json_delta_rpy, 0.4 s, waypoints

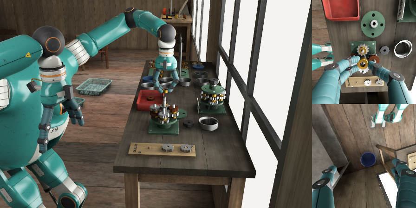R 387 -299 248, 1 0 -100, 0 100 0, 126, tips 0 -75 146, 12 74 147, -12 74 147. L 486 279 172, 0 0 -100, 98 19 0, 16, tips 0 16 145, 12 -17 146, -12 -17 146. Base. Camera 841 -865 633, -30 86 -41, 94 33 1

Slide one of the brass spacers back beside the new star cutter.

{"right": {"position": {"x": 0.3, "y": -0.1, "z": -0.3}}, "left": {"position": {"x": 16.1, "y": -54.7, "z": -6.8}, "rotation": {"roll": 0.2, "pitch": 0.1, "yaw": 11.4}, "grip": 0.01, "thumb": {"thumb_x": 0.0, "thumb_y": -8.4, "thumb_z": -3.2}, "index": {"index_x": 0.0, "index_y": 6.8, "index_z": -2.2}, "middle": {"middle_x": 0.0, "middle_y": 6.9, "middle_z": -2.3}}, "base": {"forward": 0.0, "left": -0.1, "turn_left": 0.0}}
